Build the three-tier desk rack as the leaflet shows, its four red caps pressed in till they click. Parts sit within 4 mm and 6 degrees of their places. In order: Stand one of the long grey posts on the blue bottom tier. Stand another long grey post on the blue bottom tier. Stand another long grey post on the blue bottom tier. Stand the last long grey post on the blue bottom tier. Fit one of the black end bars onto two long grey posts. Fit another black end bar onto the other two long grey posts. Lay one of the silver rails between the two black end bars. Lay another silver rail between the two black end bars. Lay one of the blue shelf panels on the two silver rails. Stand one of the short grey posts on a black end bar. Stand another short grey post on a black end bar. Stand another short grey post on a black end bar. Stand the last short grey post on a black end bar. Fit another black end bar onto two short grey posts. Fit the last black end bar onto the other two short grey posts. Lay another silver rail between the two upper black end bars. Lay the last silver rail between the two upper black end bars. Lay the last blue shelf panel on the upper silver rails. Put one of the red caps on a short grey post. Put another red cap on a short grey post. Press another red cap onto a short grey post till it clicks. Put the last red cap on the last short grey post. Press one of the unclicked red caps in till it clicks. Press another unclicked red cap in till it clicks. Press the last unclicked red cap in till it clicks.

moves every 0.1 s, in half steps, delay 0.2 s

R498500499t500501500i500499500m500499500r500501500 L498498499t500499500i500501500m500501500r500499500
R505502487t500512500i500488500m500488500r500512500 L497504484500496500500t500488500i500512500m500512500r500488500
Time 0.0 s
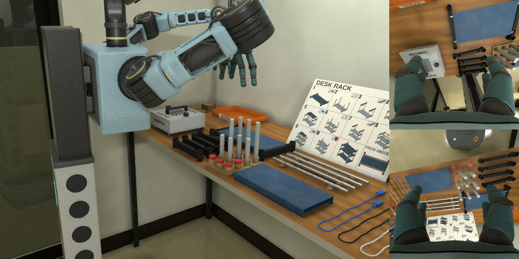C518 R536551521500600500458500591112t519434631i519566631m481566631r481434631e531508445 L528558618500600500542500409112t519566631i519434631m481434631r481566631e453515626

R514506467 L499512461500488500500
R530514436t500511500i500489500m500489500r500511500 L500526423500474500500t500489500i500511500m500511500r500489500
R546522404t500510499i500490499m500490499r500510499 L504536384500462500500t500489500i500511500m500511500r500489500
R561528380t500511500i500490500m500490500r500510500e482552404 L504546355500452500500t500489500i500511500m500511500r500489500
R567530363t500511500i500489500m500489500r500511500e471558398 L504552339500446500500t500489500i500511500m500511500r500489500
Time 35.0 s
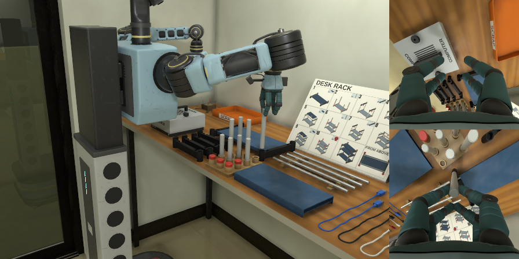C518 R570585552500600500491500600011t519487630i519514630m481506628r481494628e560525476 L505578658500600500598500522034t519525631i519475631m481475631r481525631e428530658

R500514500
R499514497t500508497i500486494m500494497r500506497
R499516497t500509497i500485494m500493497r500507497
R499516497i500484493
R498516499
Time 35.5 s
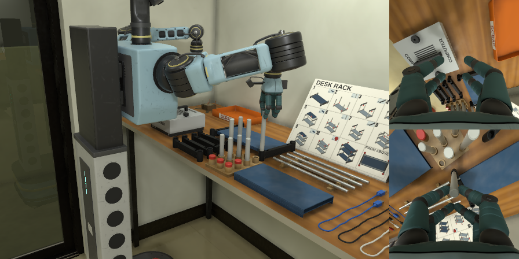C518 R570588553500600500491500600011t519487630i519514630m481506628r481494628e560526477 L505578658500600500598500522034t519525631i519475631m481475631r481525631e428530658

R498514499i500485494
R498514499i500486494m500494497r500506497
R499514497t500508497m500495498r500505498
R499514497i500487495m500496498
Rt500507497r500504498
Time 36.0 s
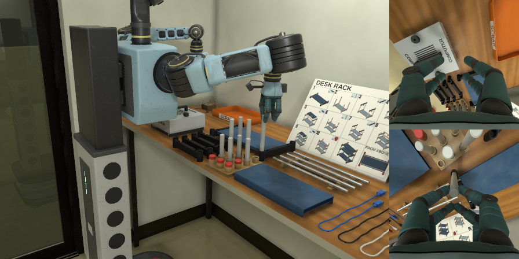C518 R570591553500600500491500600011t519487630i519514630m481506628r481494628e561527477 L505578658500600500598500522034t519525631i519475631m481475631r481525631e428530658

R499498497i500488495
hold
hold
hold
hold
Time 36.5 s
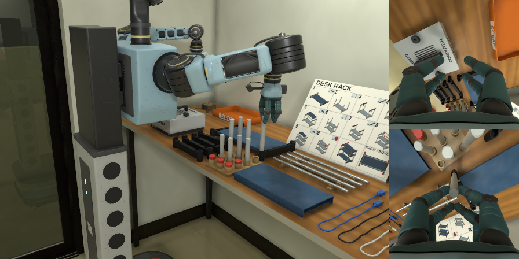C518 R570592553500600500491500600011t519487630i519514630m481506628r481494628e561527477 L505578658500600500598500522034t519525631i519475631m481475631r481525631e429530658

hold
Rt500505499i500491497m500497499r500503499
Rt500501499i500497499m500499499r500501499
Rt500499500i500501500m500501500r500499500
Rt500497500i500504500m500503500r500497500
Rt500495500i500506500m500507501r500493501
Rt500493500i500507500m500510502r500490502
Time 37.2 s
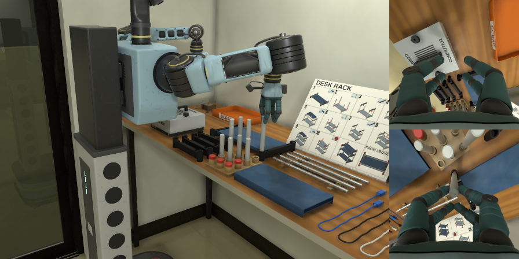C518 R570592553500600500491500600014t519485630i519515631m481507628r481493628e561527477 L505578658500600500598500522034t519525631i519475631m481475631r481525631e428530658

Rt500495500i500505500m500511502r500490502
Rr500492502
Rm500506501r500494501
hold
R498494499t500500501m500502501
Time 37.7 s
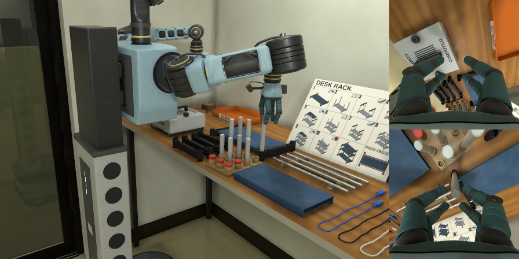C518 R570592553500600500491500600027t519479630i519522631m481519630r481482630e561527477 L505578658500600500598500522034t519525631i519475631m481475631r481525631e428530658

R498478499
R491458501
R465442508500494500500
R434438518500488500500
R407458526500482500500
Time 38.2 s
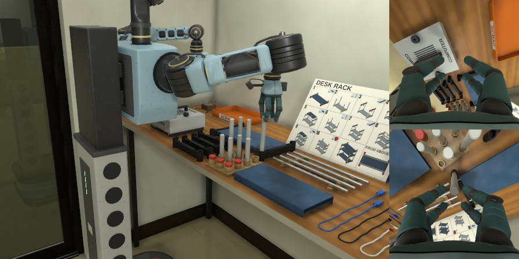C518 R570588553500600500491500600027t519478631i519522631m481521631r481479631e561527477 L505578658500600500598500522034t519525631i519475631m481475631r481525631e428530658

R400484527500480500500e499478532
R413506523500482500500
R432514518
R458512510501492503500
hold
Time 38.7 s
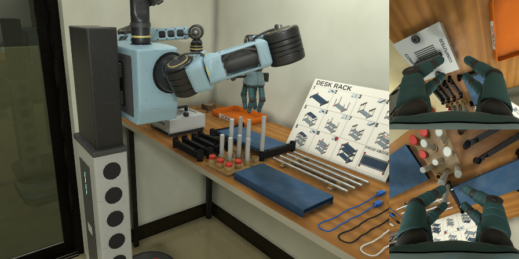C518 R554583558501600500480501598027t519478631i519522631m481521631r481479631e560522481 L505578658500600500598500522034t519525631i519475631m481475631r481525631e429530658

hold
hold
R499500497500500500500
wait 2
R499512497
R499526497
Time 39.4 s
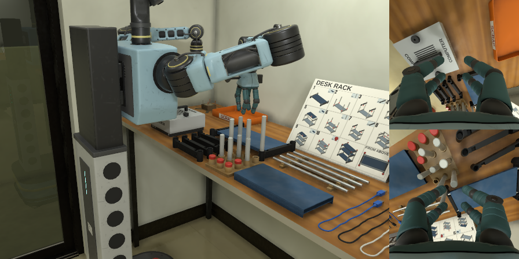C518 R550584559500600500478500598027t519478631i519522631m481521631r481479631e560522483 L505578658500600500598500522034t519525631i519475631m481475631r481525631e428530658

R499538497
R499544497
R497542497
R497538497
R499524497
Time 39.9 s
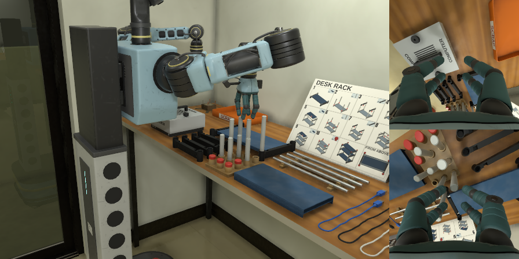C518 R550590558500600500478500598027t519478631i519522631m481521631r481479631e561524483 L505578658500600500598500522034t519525631i519475631m481475631r481525631e428530658

hold
R498504499
hold
hold
hold
Rt500506499i500496500m500495500r500504500
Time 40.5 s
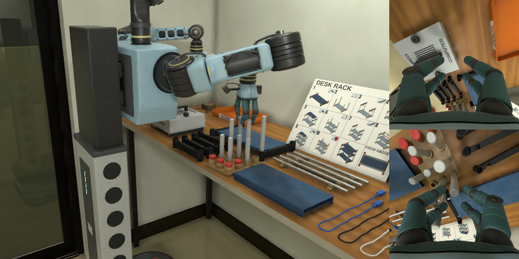C518 R550594558500600500478500598027t519478631i519522631m481521631r481479631e562526484 L505578658500600500598500522034t519525631i519475631m481475631r481525631e428530658

hold
Rt500506500m500495500
Rt500504500i500496500m500495500r500504500
Rt500503500i500496500m500496500r500504500
Rt500502500i500496500
Rt500503499i500496499m500495498r500504499
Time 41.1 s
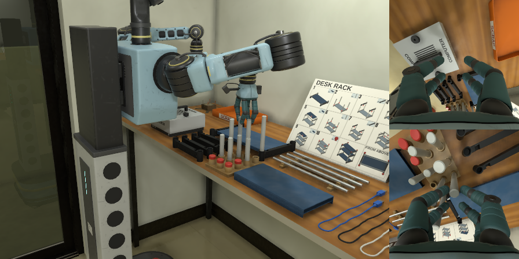C518 R550594559500600500478500598017t519485631i519518631m481516631r481483631e562526484 L505578658500600500598500522034t519525631i519475631m481475631r481525631e428530658

Rt500511496i500485494m500485493r500514494
R499496497t500517492i500476488m500476487r500523488
R499478497t500515493i500478489m500481490r500519490
R497456503t500513495i500480491m500488495r500512495e494478504
R486438531t500511495i500482492m500491496r500509496e493466531
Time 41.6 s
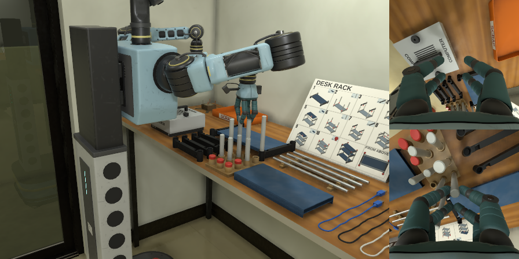C518 R550594558500600500478500598010t519488630i519515630m481505627r481493627e562526484 L505578658500600500598500522034t519525631i519475631m481475631r481525631e428530658

R474430565t500510496i500484493m500492497r500508497
R458442602t500509496i500485494m500494497r500506497
R449462626t500508497i500487495m500495498r500505498
R442484641t500507498i500488496m500496499r500504499e476486647
R438500646i500489496m500497499r500503499e464494651
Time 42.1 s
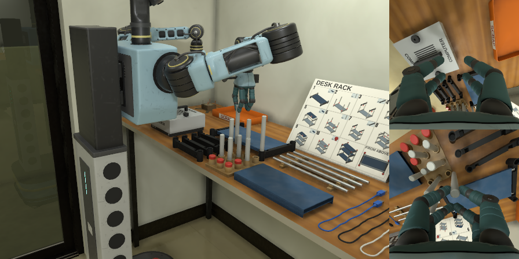C518 R547584566500600500478500598010t519488630i519515630m481505628r481493628e561521492 L505578658500600500598500522034t519525631i519475631m481475631r481525631e429530658

R437508647t500506498i500490496m500497499r500503499
R438512646t500505498i500492497m500499499r500501499
R441514638t500504499i500494498m500501500r500499500
R447514626t500503499i500495499m500503501r500497501
R457512599t500502499i500496499m500503501e438524594
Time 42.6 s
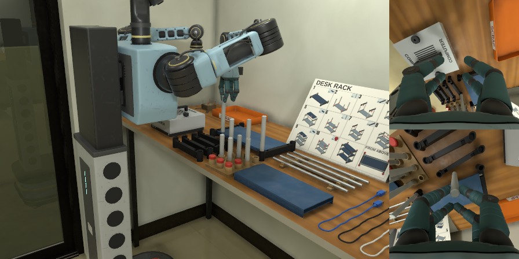C518 R536583594500600498478501598011t519488631i519515631m481505628r481492629e553520521 L505578658500600500598500522034t519525631i519475631m481475631r481525631e428530658

R469508574
R480504542r500498501
R491502520t500503499i500494498m500499500r500499500
R496500505t500505498i500492497m500497499r500503499
Ri500491496r500504498
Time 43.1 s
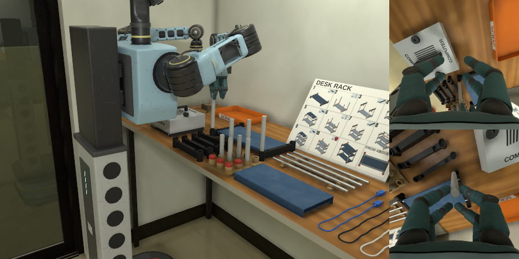C518 R527585614500600499478501598012t519487631i519516631m481508629r481490629e542524539 L505578658500600500598500522034t519525631i519475631m481475631r481525631e429530658

Rt500506498i500491497m500497499
hold
Ri500491497m500498499
hold
hold
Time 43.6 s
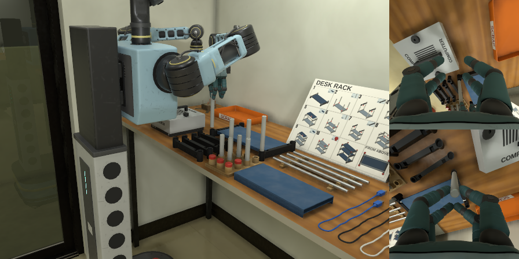C518 R527585615500600500478500598011t519488631i519515631m481506629r481492628e541524540 L505578658500600500598500522034t519525631i519475631m481475631r481525631e429530658

Rt500504499i500492498m500499500r500501500
hold
R501498496m500500501r500500501
Ri500494498m500501501r500499501
Rt500503499i500495498m500502501r500498501
Ri500496498m500503500r500497500
Rt500502500i500497499m500503501r500497501
Ri500497499m500503501r500497501
hold
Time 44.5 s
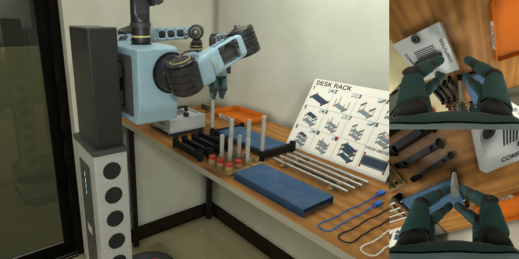C518 R527585615500600500478500598012t519487631i519516631m481508630r481489630e542524540 L505578658500600500598500522034t519525631i519475631m481475631r481525631e429530658

R500502496t500502499i500497499
R500506496i500498499m500501500
R500510494m500501500r500499500
R500512494503500499500t500501499
R500514494m500501500
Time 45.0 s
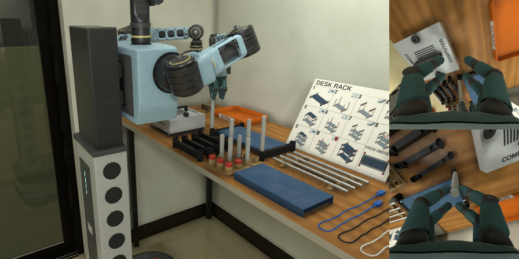C518 R527585615500600500478500598013t519487631i519516631m481510630r481487630e542524540 L505578658500600500598500522034t519525631i519475631m481475631r481525631e429530658

R500514496t500502500i500495499m500499500r500501500
R500516496t500505498i500491497m500495498r500505498
R499516497t500508497i500488496m500491496r500509496
R499516497t500507497i500490496m500493497r500507497
R499514497t500505498i500492497m500497499r500503499
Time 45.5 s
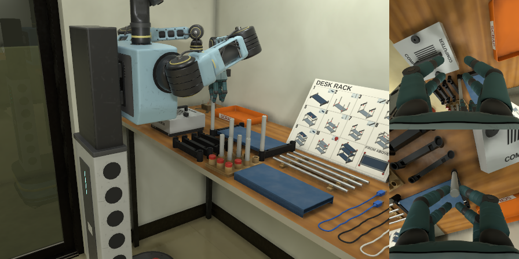C518 R527588614500600501478499598012t519487631i519515631m481509630r481489630e543525539 L505578658500600500598500522034t519525631i519475631m481475631r481525631e429530658

R499514497t500504499i500493498m500500501r500500501
R499514497m500501501r500499501
R500512496i500494499r500499501
R500508496t500503499i500495499m500502501r500498501
Rt500502499i500496499m500503501r500497501
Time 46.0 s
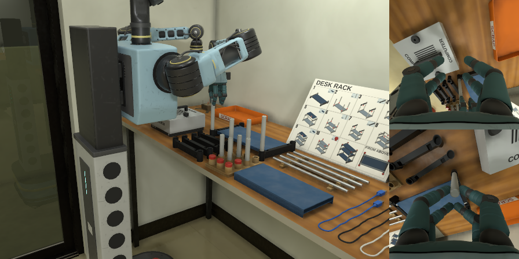C518 R527592615500600501478499598012t519488631i519515631m481506629r481491629e543527539 L505578658500600500598500522034t519525631i519475631m481475631r481525631e429530658

R499498497i500497499
Rm500503501r500497501
Rt500502500
Rm500501500r500499500
hold
hold
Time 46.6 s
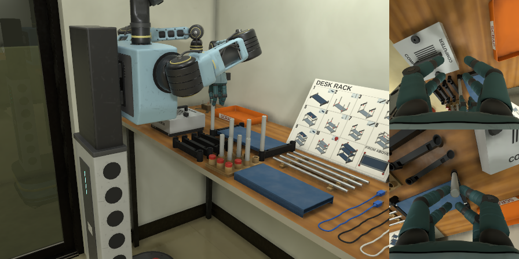C518 R527592615500600501478499598013t519487631i519516631m481510630r481488631e543527539 L505578658500600500598500522034t519525631i519475631m481475631r481525631e429530658

Rt500501499i500498499
Rt500501500i500499500
Rt500499500i500501500m500502500r500498500
Rt500496500i500503500m500504500r500496500
Rt500493500i500506500m500507501r500494501
Rt500491500i500508500m500510501r500493501
Rt500494500i500503500
Rr500496500
hold
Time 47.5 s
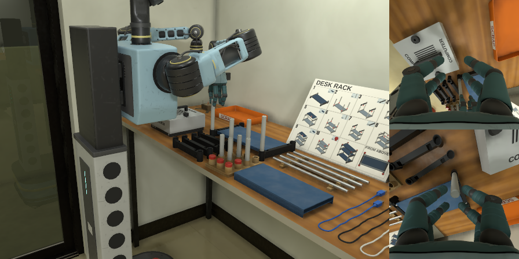C518 R527592615500600501478499598027t519480631i519523631m481517631r481482631e543527539 L505578658500600500598500522034t519525631i519475631m481475631r481525631e429530658

hold
hold
hold
R500494496
R500474496
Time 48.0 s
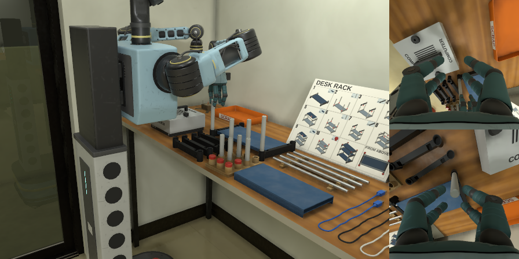C518 R527592615500600501478499598028t519478631i519522631m481521631r481479631e543527539 L505578658500600500598500522034t519525631i519475631m481475631r481525631e429530658

R502452488
R510436457500506500500
R518436417500510500500
R526456377500514500500e561458392
R531480352499516502500e565464370
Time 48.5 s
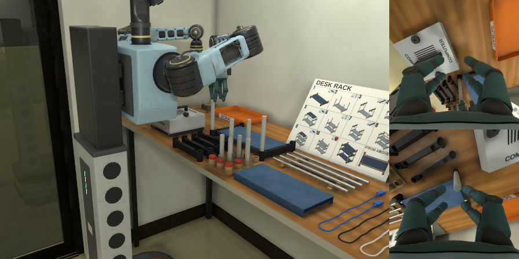C518 R528585612500600501479499598028t519478631i519522631m481521631r481479631e544525537 L505578659500600500598500522034t519525631i519475631m481475631r481525631e429530658

R535498336497518501500
R534508331497520501500
R533510329497520501500
R532510331497520501500e529506340
R531510339497520501500e515510344
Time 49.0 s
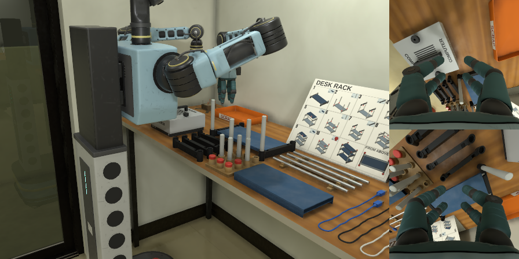C518 R535582583501600502491498600028t519478631i519522631m481521631r481479631e556518513 L505578658500600500598500522034t519525631i519475631m481475631r481525631e428530658

R529510353495518502500e503516358
R521510380495514502500e496518383
R516508410496510500500
R509504446
R504502472
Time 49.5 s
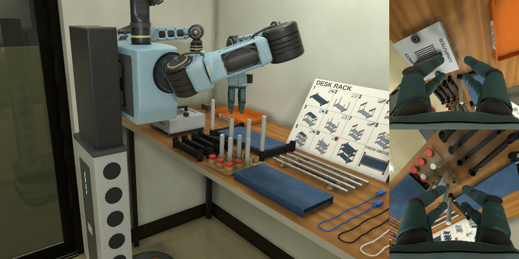C518 R541584555500600501502499600028t519478631i519522631m481521631r481479631e560520483 L505578658500600500598500522034t519525631i519475631m481475631r481525631e428530658

hold
hold
hold
R497514497
R497526497
R498540495
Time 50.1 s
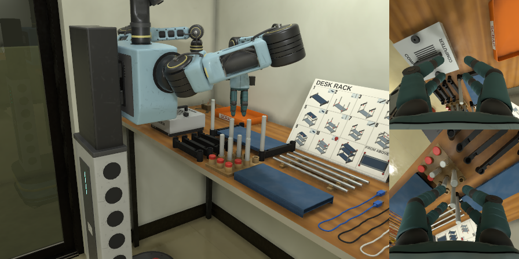C518 R542584550500600500504500600028t519478631i519522631m481521631r481479631e559522476 L505578658500600500598500522034t519525631i519475631m481475631r481525631e429530658

R498544495
R498544495
R497538497
hold
R498514499
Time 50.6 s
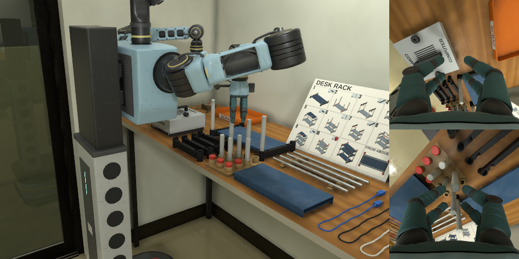C518 R542591550500600499504501600028t519478631i519522631m481521631r481479631e560524477 L505578658500600500598500522034t519525631i519475631m481475631r481525631e429530658

R498504499
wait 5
R498500499
hold
hold
hold
Rt500506500i500494500m500495500r500504500
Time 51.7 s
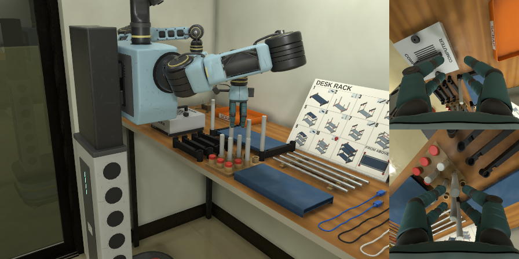C518 R541594550500600500504500600028t519478631i519522631m481521631r481479631e561526477 L505578658500600500598500522034t519525631i519475631m481475631r481525631e429530658

hold
Rt500506500i500494500m500495500r500504500
Rt500505500i500494500m500495500r500504500
Rr500504500
Rt500503499i500496499m500497499
Rt500508496i500488495m500489495r500510496
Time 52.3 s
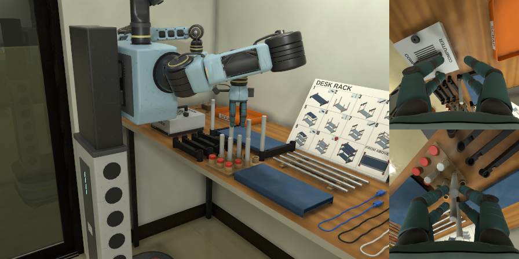C518 R541594550500600500504500600015t519485631i519516631m481516631r481483631e561526477 L505578658500600500598500522034t519525631i519475631m481475631r481525631e429530658

Rt500513494i500480490m500482491r500517492
R501494498t500511496i500483492m500486494r500513494
R501474498
R503446499500502500500i500484493
R511406504500504500500t500510496m500494498r500506498e487466495
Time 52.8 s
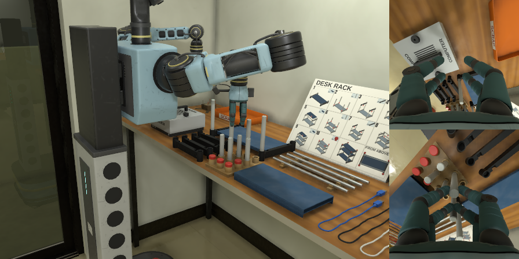C518 R541594550500600500504500600010t519487630i519513631m481505627r481493627e561526477 L505578658500600500598500522034t519525631i519475631m481475631r481525631e429530658

R523372508500508500500t500509496i500486494m500496498r500505498e482454496
R534350512500510500500t500508497i500487495m500497499r500504499e480448501
R545342517500514500500i500488495m500498499r500503499e481450510
R562358523500520500500t500507497r500502499e485456522
R581390530500526500500t500507498i500488496e492466533
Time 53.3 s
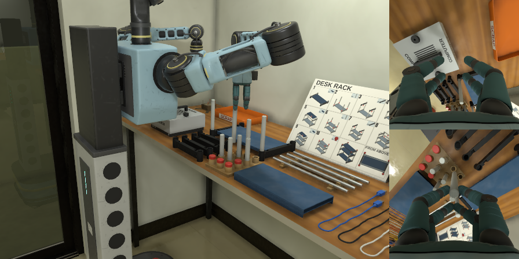C518 R545577551500600500508500600011t519487631i519514631m481505628r481493628e558519476 L505578658500600500598500522034t519525631i519475631m481475631r481525631e429530658

R605454539500532500500i500489496m500498499e503488544
R625514544500538500500e513508552
R638560548500540500500e519524558
R644580549501542498500t500506498i500490496m500499500r500501500e522532568
R644588549499544497500t500505498i500491496m500501500r500499500e519538575
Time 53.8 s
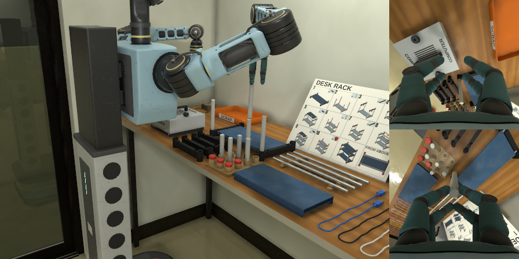C518 R561559558499600500525501597011t519487631i519514631m481506628r481492628e557514482 L505578658500600500598500522034t519525631i519475631m481475631r481525631e429530658

R642590548500544496500i500492497m500501501e518544585
R636588548500542496500t500504498r500499500e512550594
R626582544501538496500e507552598
R604568536501532496500t500506498i500490496m500499499r500502500
R578552525501524496500t500507498i500488495m500496498r500504499
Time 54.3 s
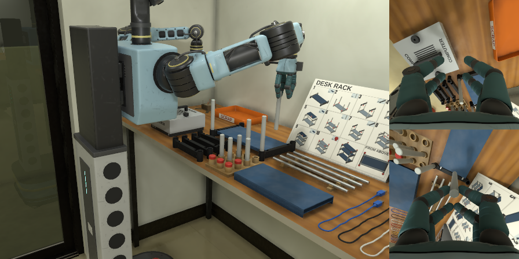C518 R588575568498600499551502586011t519487631i519514631m481507629r481491628e561521497 L505578658500600500598500522034t519525631i519475631m481475631r481525631e428530658

R546532513t500509497i500486494m500494497r500506498
Rt500508497m500495498r500504498
R508506501t500507497i500488495m500497498
Rt500506498i500489496m500498499r500501499
R501500498501502498500m500499500r500501500
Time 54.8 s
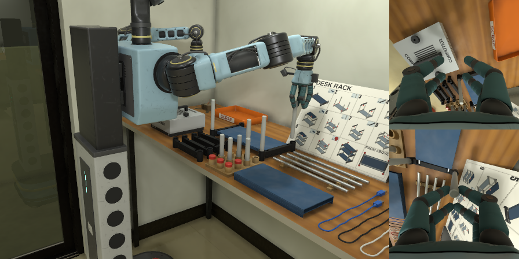C518 R603584574499600500564501577011t519487631i519514631m481506628r481493628e560528510 L505578658500600500598500522034t519525631i519475631m481475631r481525631e428530658

hold
hold
Rm500498499
R499500497t500506498i500490496m500499499r500501499
R499504497i500491497
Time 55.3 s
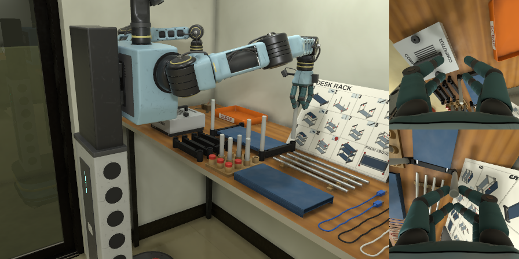C518 R604585574500600500565500576011t519487631i519514631m481506628r481492629e560529510 L505578658500600500598500522034t519525631i519475631m481475631r481525631e428530658

R499510497498500499500t500505498m500501500r500499500
R499512497m500499500r500501500
R500514496t500506498i500489496
R500514496m500497499r500503499
R499514497r500502499
R499514497m500498499
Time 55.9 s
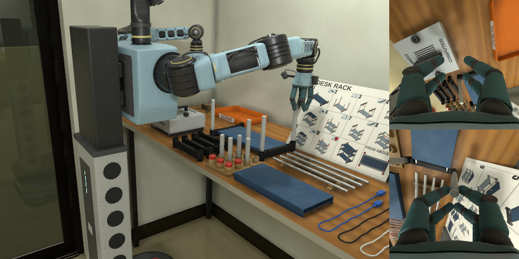C518 R604587574500600499565501576011t519487631i519514631m481506628r481492629e561529511 L505578658500600500598500522034t519525631i519475631m481475631r481525631e428530658

R499514497i500490496m500499499r500501499
R499516497
R499516497t500505498
R499516497t500506498r500501500
R499514497t500507498i500489496m500498500r500502500
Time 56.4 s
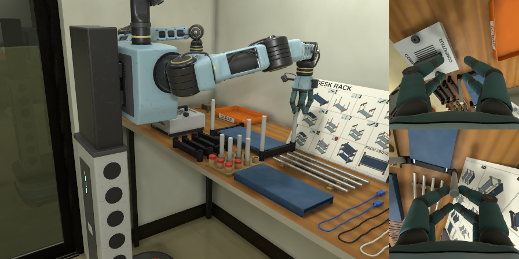C518 R604590574500600499565501576011t519487631i519514631m481506628r481492628e561531511 L505578658500600500598500522034t519525631i519475631m481475631r481525631e428530658

R499514497i500488495m500497499r500503499
R499510497
Ri500489496m500498499r500502499
R499498497t500505498i500491497m500501500r500499500
hold
